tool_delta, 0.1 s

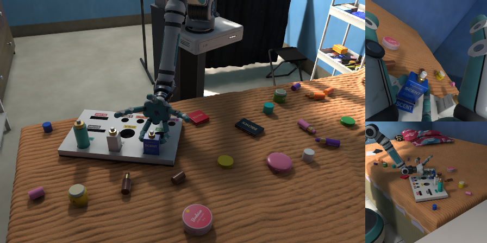R -96 627 813, -13 4 -99, -94 32 13, 158, tips 0 -119 127, 110 -36 130, 69 95 129, -28 42 147, -50 -17 147. Base. Camera 1398, 0 59 81, 100 -1 0

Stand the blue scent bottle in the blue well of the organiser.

R498503498501503501500t500500500i502500499m500499501r498485498l507514498 B500500500
